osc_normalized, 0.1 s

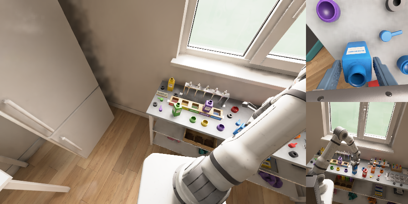R 385 -348 84, 0 0 -100, 74 -67 0, 57. Base. Camera -2 159 750, 61 7 -79, 12 -99 0

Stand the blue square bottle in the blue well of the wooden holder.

[0.000, 0.000, -0.002, 0.000, 0.000, 0.000, 0.24, 0.000, 0.000, 0.000]
